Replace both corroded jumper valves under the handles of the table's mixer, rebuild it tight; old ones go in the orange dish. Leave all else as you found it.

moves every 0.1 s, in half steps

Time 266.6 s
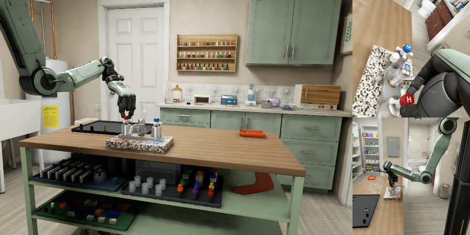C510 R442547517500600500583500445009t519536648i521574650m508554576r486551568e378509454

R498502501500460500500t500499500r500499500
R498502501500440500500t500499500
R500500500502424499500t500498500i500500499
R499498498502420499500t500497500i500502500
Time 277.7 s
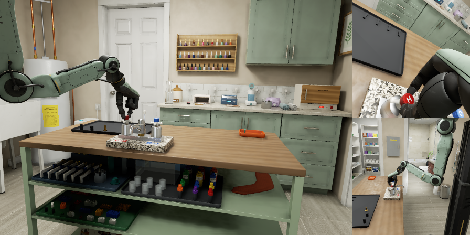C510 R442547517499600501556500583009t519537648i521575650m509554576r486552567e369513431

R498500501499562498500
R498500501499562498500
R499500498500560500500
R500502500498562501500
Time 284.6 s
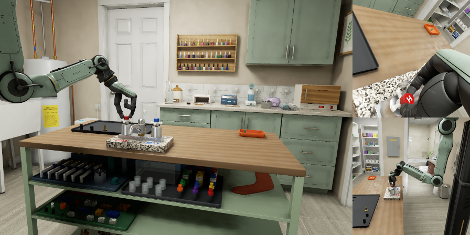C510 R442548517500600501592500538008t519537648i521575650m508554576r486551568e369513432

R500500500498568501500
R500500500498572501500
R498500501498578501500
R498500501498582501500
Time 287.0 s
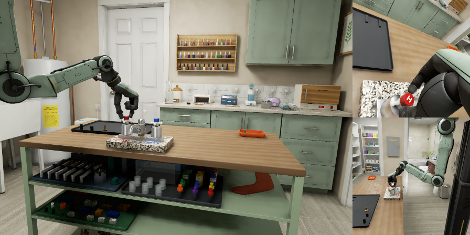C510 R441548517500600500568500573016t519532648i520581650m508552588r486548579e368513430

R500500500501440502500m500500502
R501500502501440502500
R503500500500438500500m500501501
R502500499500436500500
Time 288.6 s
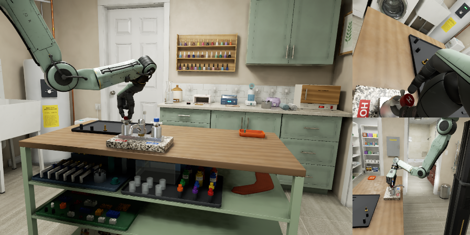C510 R441548517500600500424500565016t519532649i520581650m508553590r486548579e399504452

Rt501505500i501495500
Ri501495500
Rt500504500i501494500
Rt499500500i500498500
Rt500505499i500494498m500500499r500500499
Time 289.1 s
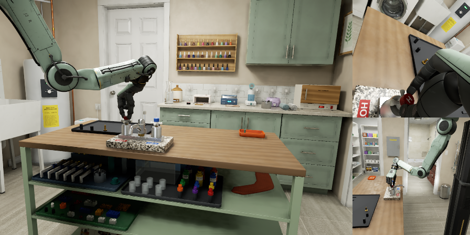C510 R441548517500600500424500565011t519535649i521576651m508553590r486548579e399504452

Rt501510497i501490496m500499496r500500496
Rt502512496i502488496
R502500499500506500500m500500496r500500496
R502500499500524500500t501512497i502488497m500500496r500500497
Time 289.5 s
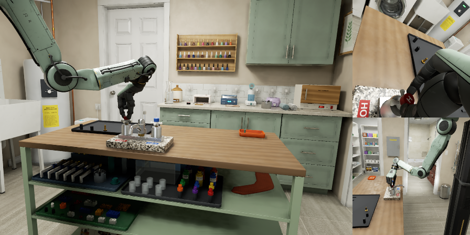C510 R442548517500600500427500568008t520537648i521575650m508552585r486549575e399504451

R500498500500544500500m500500496r500500497
R499498498500562500500m500500496r500501497
R499500498500576500500
R500500500500582500500m500500496r500501497
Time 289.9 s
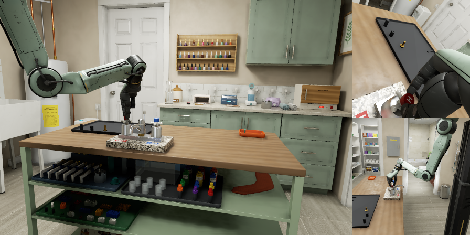C510 R442548517499600500468500595008t518537648i521575650m508552581r486550571e389509444

R500500500500582497500
R499500498500578497500t503511497m500500497r500501497
R499500498500576500500m500501498
R500500500500570500500
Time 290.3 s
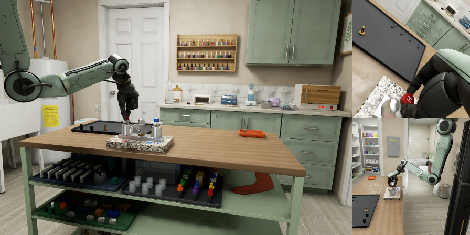C510 R442548517499600500526501596008t519537648i521575650m508553577r486551568e375512435

R500500500500566497500m500501499r500501499
R499500498500562497500
R499500498500560500500
R500500500500562500500
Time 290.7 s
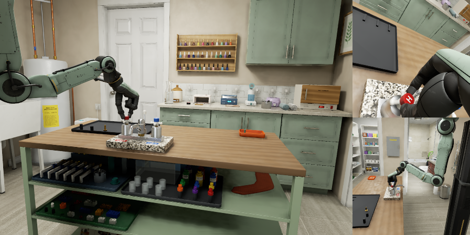C510 R442548517499600500568500574009t519537648i521575650m508554576r486551567e369513431

R500500500499562498500
R499500498499560498500
R499500498498562501500
R498500501498564501500
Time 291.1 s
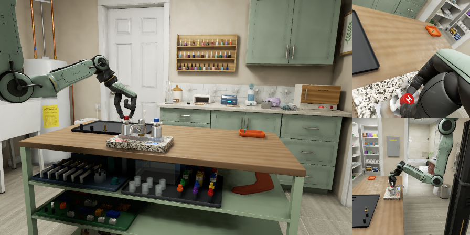C510 R442548517500600500594500535009t520537648i521575650m508554576r486551567e368513432

R498500501498566501500
R499500498500572500500
R500502500500578500500
R498502501498582501500
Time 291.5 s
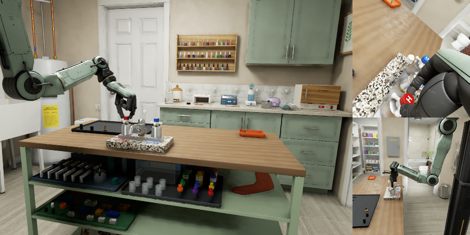C510 R442548517501600501599499487009t520537648i521575650m508554576r486551567e373512442

R500500500498582501500
R500500500498560501500
R500500500498526501500
R500500500500506503500
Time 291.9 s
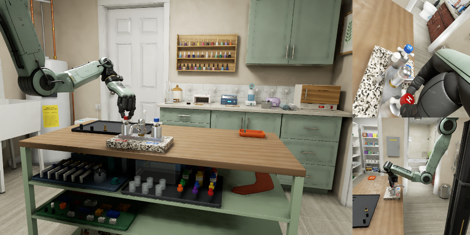C510 R442548517501600500585499447009t519536648i521575650m508554576r486551567e377509453

Rt503508499i500492498
Rt503504500i500496499
R498500501500498500500t501502500i500498500
R498500501500494500500t499501499i501500500
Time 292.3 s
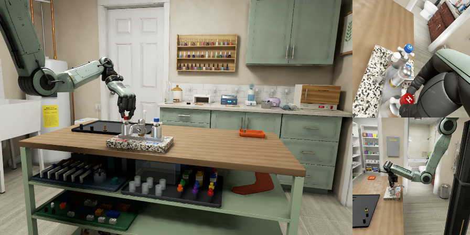C510 R442548517500600500585500447010t520536649i521576650m508554576r486551567e378509453

R499502498500482500500t499500499
R499502498500466500500t499499499i500500499
R500500500500448500500
R500500500500432500500t500498500i500501500
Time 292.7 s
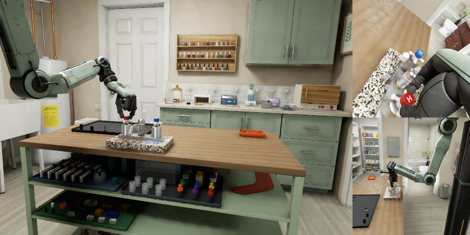C510 R442548517500600499597500476012t519535648i521577650m508554576r486551567e375511447

R500498500502424499500t500497500i500503500
R500498500502422499500t500498500
R500498500502426499500m500500501r500499501
R500500500503432500500t500499501i499501500m500499506r500498506
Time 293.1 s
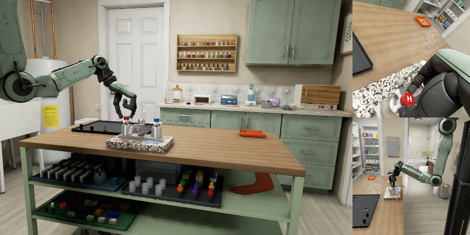C510 R441548517500600499595501532015t519532648i521580650m508554577r486551568e370513435

R500500500503436500500i499501500m500498509
R502498499502438499500m500499509r500499507
R502498499502440499500r500499506
R500500500503440500500r500499505
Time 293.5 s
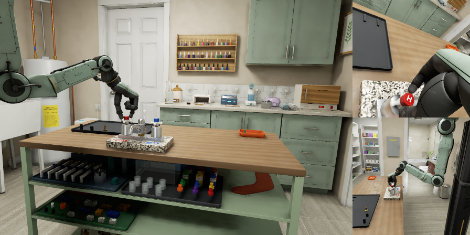C510 R441548517500600499570500572016t519531649i520581650m508552587r486549577e368513431

R500500500503440500500m500500503r500499503
R502500499500440500500r500500502
R502500499500438500500
R501500502500436500500
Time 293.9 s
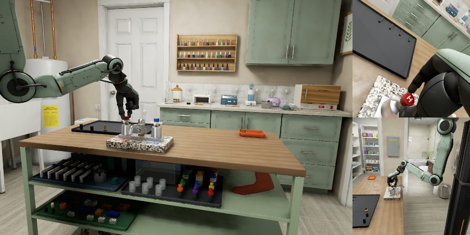C510 R441548517500600500530500595016t519531649i520581650m508552589r486548580e372512433

R501500502500434500500
R502500499500426500500
R502500499500420500500
R500500500498420501500
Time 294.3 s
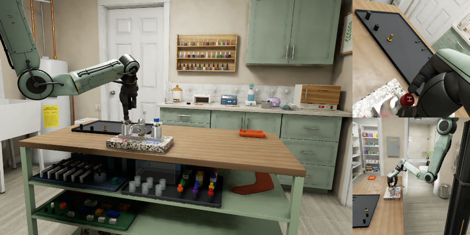C510 R442548517501600501474500596016t519531649i520581650m508552589r486548580e383511440

R500500500498420501500
R500500500498418501500
R500500500498424501500
R500498500498452501500
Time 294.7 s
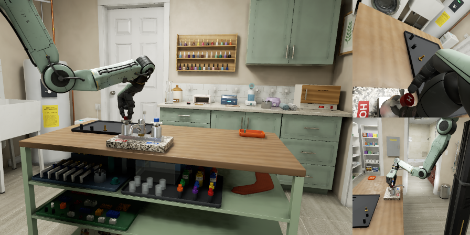C510 R442548517500600501426500567016t519531649i520581650m508552589r486548580e397505450

hold
hold
hold
Rt500502500i500499500
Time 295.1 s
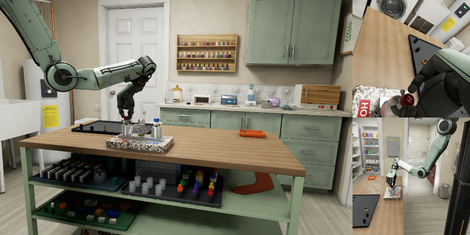C510 R441548517500600500424500565016t519531649i520581650m508552589r486548580e399504451

Rt500506500i500495500
hold
Rt500505500i500495500
R500500500t501500500i500495500
